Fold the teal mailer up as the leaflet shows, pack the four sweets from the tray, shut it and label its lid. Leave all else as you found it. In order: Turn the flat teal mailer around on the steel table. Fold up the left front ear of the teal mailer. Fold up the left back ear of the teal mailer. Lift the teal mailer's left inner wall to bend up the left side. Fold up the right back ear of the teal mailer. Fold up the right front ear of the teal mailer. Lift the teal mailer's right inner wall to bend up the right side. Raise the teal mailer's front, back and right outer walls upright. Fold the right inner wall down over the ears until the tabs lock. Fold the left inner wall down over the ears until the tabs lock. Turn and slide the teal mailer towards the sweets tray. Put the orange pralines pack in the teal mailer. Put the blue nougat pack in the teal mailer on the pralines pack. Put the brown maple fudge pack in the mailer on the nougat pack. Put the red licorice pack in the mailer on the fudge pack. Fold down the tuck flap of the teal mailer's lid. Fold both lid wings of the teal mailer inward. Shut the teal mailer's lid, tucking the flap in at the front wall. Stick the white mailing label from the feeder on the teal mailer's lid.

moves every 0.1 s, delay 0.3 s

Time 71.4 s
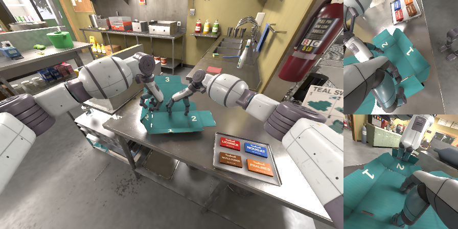C542 R510632402493598480400494503081t521507653i530609655m506608654e599574323 L468611386451587497413451494000t525462633i530441633m509444579e389564317 E500542

Rm498509502 L528501502500500494500
L522502502500501495500
Rm498510502 L513502501500501497500
hold
hold
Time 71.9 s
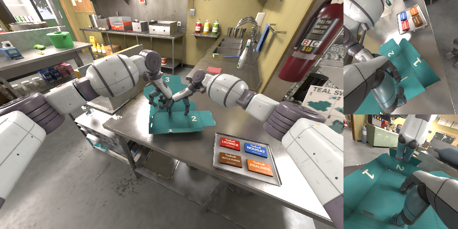C542 R510633402493598480400494503081t521507653i530609655m506607654e599574323 L482609387460592497408460494000t524462633i529440634m509444579e394565320 E500542

Rm498511503
Lt500498499i500503498
Rm498512502 Lt500499500i500501500
Lt500501500i500499500
Rt501495500
Rm497512502 Lt500501500i500499500
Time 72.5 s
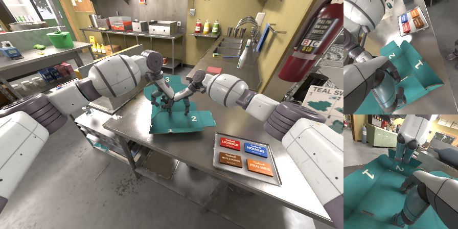C542 R510633402493598480400493503081t521507653i530609655m506608655e599574323 L484609387462592498408462494000t524462634i529440634m509444579e396565321 E500542

Lt500501499i500499500
Rm497513501 Lt500505499i500496500
Lt501507499i499487500m500501506
Rt501495499m498511501 Lt500509500i497482500m500502509
Rt501494499 Lt500511500i497483500m500502509
